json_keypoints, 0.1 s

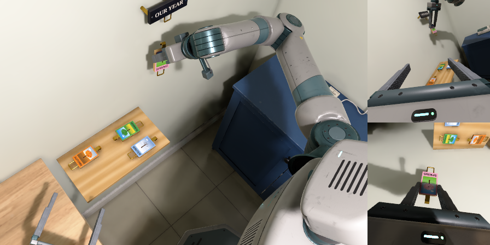R 625 -321 1260, 62 -14 -77, 38 92 13, 57. L 553 191 1136, 39 -92 -7, -86 -34 -37, 128. Base. Camera 245 263 2062, 20 -45 -87, -83 -55 9
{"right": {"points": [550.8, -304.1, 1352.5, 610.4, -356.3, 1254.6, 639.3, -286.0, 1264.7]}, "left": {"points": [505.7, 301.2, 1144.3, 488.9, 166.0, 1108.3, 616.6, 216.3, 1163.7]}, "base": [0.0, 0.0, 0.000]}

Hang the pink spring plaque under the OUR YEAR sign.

{"right": {"points": [540.5, -339.3, 1385.0, 613.6, -392.4, 1299.3, 632.1, -328.4, 1301.4]}, "left": {"points": [505.7, 301.2, 1144.3, 489.0, 166.0, 1108.2, 616.6, 216.4, 1163.7]}}
